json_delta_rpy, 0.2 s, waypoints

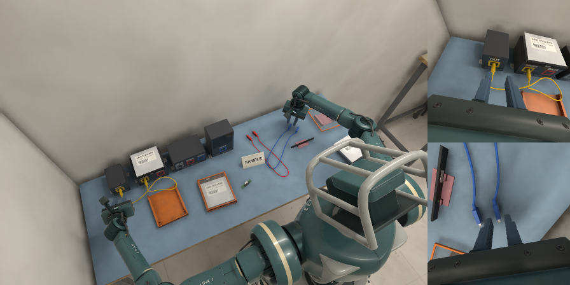R 613 -261 38, 1 0 -100, 79 61 1, 23. L 508 630 124, 81 -6 -59, -6 -100 1, 26. Base. Camera -62 410 1196, 52 -19 -83, -39 -92 -4

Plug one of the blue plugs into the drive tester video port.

{"right": {"position": {"x": 0.0, "y": 0.0, "z": -9.0}}, "left": {"position": {"x": -11.1, "y": -20.9, "z": 20.0}, "rotation": {"roll": -0.4, "pitch": -0.3, "yaw": -3.0}}, "base": {"forward": 0.1, "left": 0.0, "turn_left": 0.0}}
